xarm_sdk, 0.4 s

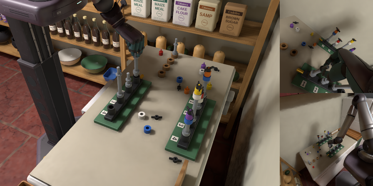R 437 70 196, 5 0 -100, 100 5 5, 1, tips 15 36 124, 17 58 125, 7 45 62, -10 42 56, -22 41 51. Base. Camera 870 -681 739, -36 66 -66, 88 48 0
arm.set_servo_cartesian([436.7, 69.7, 196.3, 177.3, 0.0, 92.9])
arm.set_gripper_position(6)
arm.move_thumb(15.2, 36.1, 123.7)
arm.move_index(16.6, 58.3, 125.1)
arm.move_middle(6.8, 45.2, 62.3)
arm.move_ring(-9.7, 42.2, 56.0)
arm.move_little(-21.7, 41.5, 51.0)
base.move(0.0, 0.0, 0.0)

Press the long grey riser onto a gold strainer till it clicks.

arm.set_servo_cartesian([436.3, 69.7, 170.8, 177.2, 0.0, 92.9])
arm.set_gripper_position(0)
arm.move_thumb(16.2, 45.5, 120.8)
arm.move_index(17.8, 49.2, 122.0)
arm.move_middle(6.8, 44.7, 62.9)
arm.move_ring(-9.8, 42.4, 55.8)
arm.move_little(-21.3, 41.5, 51.0)
base.move(-0.1, 0.0, 0.0)
